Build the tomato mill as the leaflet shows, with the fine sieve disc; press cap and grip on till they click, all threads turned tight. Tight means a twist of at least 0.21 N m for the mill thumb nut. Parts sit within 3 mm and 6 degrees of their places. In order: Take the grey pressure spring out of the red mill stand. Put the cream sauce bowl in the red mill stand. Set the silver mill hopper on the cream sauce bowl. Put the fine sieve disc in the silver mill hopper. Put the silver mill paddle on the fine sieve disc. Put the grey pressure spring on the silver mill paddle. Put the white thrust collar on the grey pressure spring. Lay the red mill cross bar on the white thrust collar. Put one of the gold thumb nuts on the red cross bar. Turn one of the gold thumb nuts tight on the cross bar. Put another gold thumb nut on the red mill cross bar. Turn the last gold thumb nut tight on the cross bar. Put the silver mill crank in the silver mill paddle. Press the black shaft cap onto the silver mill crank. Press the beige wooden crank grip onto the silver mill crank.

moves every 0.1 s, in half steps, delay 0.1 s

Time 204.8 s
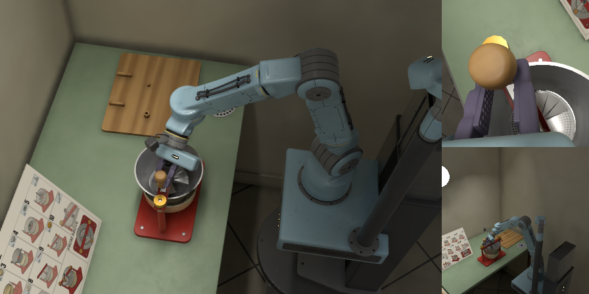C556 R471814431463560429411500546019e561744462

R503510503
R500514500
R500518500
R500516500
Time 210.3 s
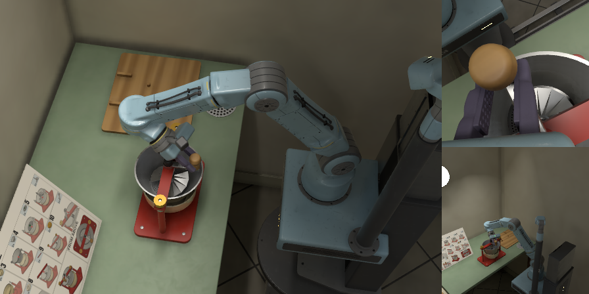C556 R494819443570560462452500412019e534759464

hold
R499504498501500502526
hold
hold
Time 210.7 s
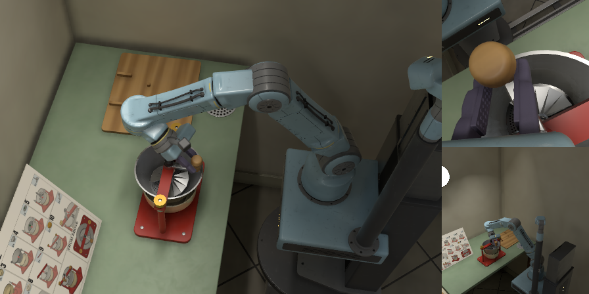C556 R494820443568563462453498412025e535758462

hold
hold
hold
R501498497
R497486492
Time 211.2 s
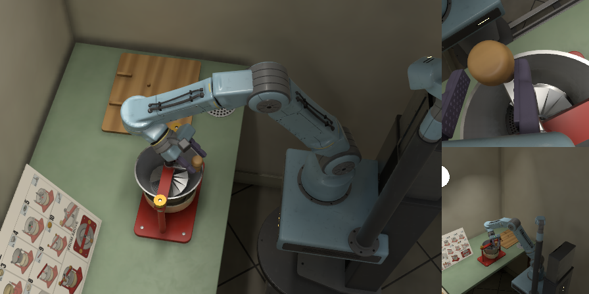C556 R494820443568563462452498412046e535758462

R493472488
R495456491
R499444498500500500503
R504438500
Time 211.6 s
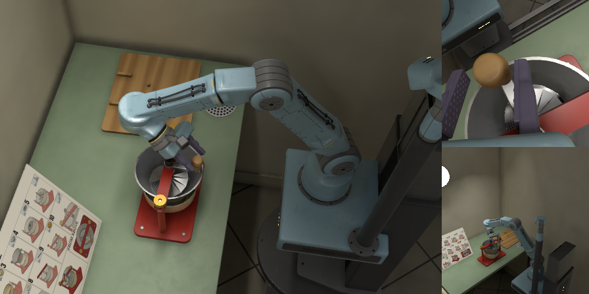C556 R493813441568563462452498412046e536757463

R507434502500500500508
R515430505
R522428507500500500503
R521442505e522486541
